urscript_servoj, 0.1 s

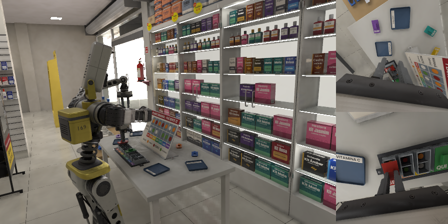R joints 78 -18 -92 75 -101 89 -72, 328 174 68, 0 -1 -100, -27 -96 1, 13. L joints 114 54 -97 90 -76 103 -108, 460 301 281, 0 0 -100, 57 -82 0, 32. Torso joints 474. Base. Camera -534 -1210 589, 68 71 -20, 71 -70 -5
servoj([1.3605, -0.3074, -1.6095, 1.3013, -1.7684, 1.5510, -1.2551]) # right
rq_move(225) # right
servoj([1.9899, 0.9444, -1.6901, 1.5726, -1.3228, 1.7927, -1.8881]) # left
rq_move(181) # left
set_torso([0.474])
set_base([0.000, 0.000, 0.0000])

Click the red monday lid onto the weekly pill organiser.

servoj([1.3436, -0.3085, -1.6264, 1.2898, -1.7815, 1.5290, -1.2624]) # right
rq_move(236) # right
servoj([1.9897, 0.9459, -1.6899, 1.5732, -1.3225, 1.7923, -1.8888]) # left
set_base([0.000, 0.000, 0.0001])
